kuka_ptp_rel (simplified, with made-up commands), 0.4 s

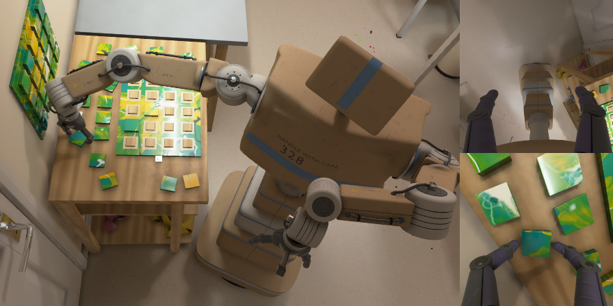R joints 68 83 -106 45 -59 24 -29, 178 -739 21, 0 0 -100, 3 100 0, 57, tips 0 -37 146, 0 37 146. L joints 131 -12 -107 80 -71 43 -87, 347 -3 295, 0 0 -100, 0 -100 0, 126, tips 0 75 146, 0 -74 147. Torso joints 524. Base. Camera 667 -162 1328, -45 -6 -89, -38 92 14

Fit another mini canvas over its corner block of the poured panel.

R: PTP_REL {A1 -1.11, A2 -0.41, A3 -0.08, A4 -0.12, A5 1.16, A6 0.52, A7 0.78}
R: GRIP(56.7)
